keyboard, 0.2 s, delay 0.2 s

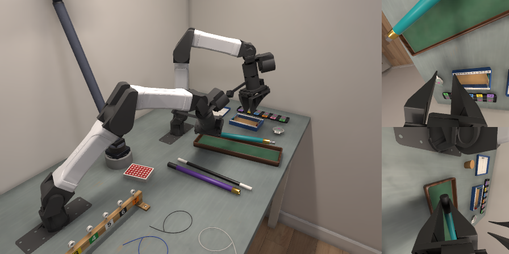R 40 510 878, 21 77 60, 25 -64 73, 18. L 241 458 948, 25 96 -9, -47 20 86, 36. Camera 1391, 0 49 87, 100 0 0

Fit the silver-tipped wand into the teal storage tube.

R> d2 f1 w3 x10
